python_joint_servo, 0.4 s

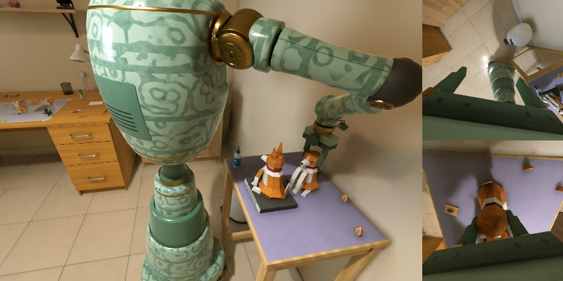R joints 33 81 -66 107 90 -71 77, 312 -454 146, 1 -1 -100, -47 -88 0, 58. L joints 65 41 -50 103 136 -151 113, 454 242 365, 0 0 -100, 0 -100 0, 110. Torso joints 480. Base. Camera -434 -483 606, 70 48 -53, 58 -81 3
right.servo_j([0.581, 1.420, -1.144, 1.862, 1.568, -1.232, 1.336])
right.gripper.move(0.058)
left.servo_j([1.136, 0.721, -0.879, 1.790, 2.374, -2.631, 1.976])
left.gripper.move(0.110)
torso.move(0.480)
base.move(0.000, 0.000, 0.000)

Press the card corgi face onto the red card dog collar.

right.servo_j([0.577, 1.411, -1.147, 1.850, 1.561, -1.223, 1.330])
right.gripper.move(0.055)
left.servo_j([1.138, 0.719, -0.881, 1.788, 2.374, -2.632, 1.977])
